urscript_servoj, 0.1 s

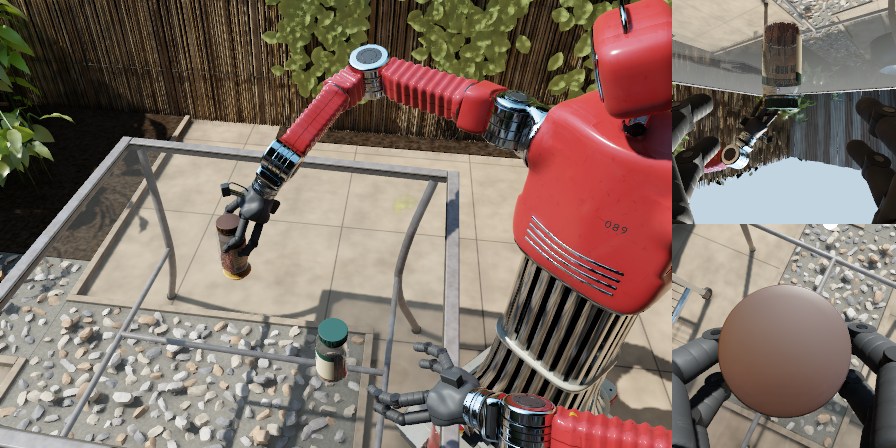R joints 106 79 -111 100 -118 52 -38, 584 -548 795, 52 -18 -84, -34 -94 0, 50, tips 19 -32 146, 18 34 146, -18 34 146, -18 -34 146. L joints 96 41 -104 102 -39 22 26, 553 -16 857, 13 -89 -45, 99 14 0, 103, tips 19 60 146, 18 -60 146, -18 -60 146, -18 60 146. Torso joints 307. Camera 978 339 1674, -46 -59 -66, -79 61 1
servoj([1.8420, 1.3866, -1.9318, 1.7398, -2.0518, 0.9122, -0.6664]) # right
rq_move(154) # right
set_thumb([0.019, -0.032, 0.146]) # right
set_index([0.018, 0.034, 0.146]) # right
set_middle([-0.018, 0.034, 0.146]) # right
set_ring([-0.018, -0.034, 0.146]) # right
servoj([1.6804, 0.7205, -1.8224, 1.7719, -0.6767, 0.3882, 0.4500]) # left
rq_move(46) # left
set_thumb([0.019, 0.060, 0.146]) # left
set_index([0.018, -0.060, 0.146]) # left
set_middle([-0.018, -0.060, 0.146]) # left
set_ring([-0.018, 0.060, 0.146]) # left
set_torso([0.307])

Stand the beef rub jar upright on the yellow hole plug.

servoj([1.8307, 1.3848, -1.9349, 1.7390, -2.0619, 0.9010, -0.6567]) # right
rq_move(183) # right
set_thumb([0.018, -0.006, 0.137]) # right
set_index([0.019, -0.006, 0.131]) # right
set_middle([-0.017, -0.005, 0.131]) # right
set_ring([-0.017, 0.005, 0.131]) # right
servoj([1.6804, 0.7212, -1.8225, 1.7729, -0.6769, 0.3878, 0.4500]) # left
rq_move(45) # left
set_thumb([0.019, 0.061, 0.146]) # left
set_index([0.018, -0.061, 0.146]) # left
